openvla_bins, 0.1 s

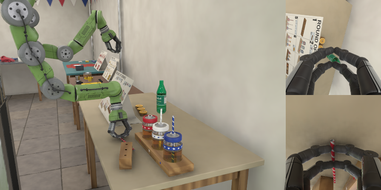R -111 223 1273, 15 99 -3, 90 -13 43, 2, tips 18 -10 130, 18 8 130, -18 6 130, -18 -6 129. L -173 -300 1664, 45 75 49, 71 -63 31, 0, tips 18 7 146, 18 -6 146, -18 -9 146, -18 4 146. Base. Camera 543, -1 -97 -25

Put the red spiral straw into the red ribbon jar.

127 125 127 128 128 128 0 128 128 128 128 128 128 128 128 128 128 128 128 128 128 128 128 128 128 0 128 128 128 128 128 128 128 128 128 128 128 128 128 128 128
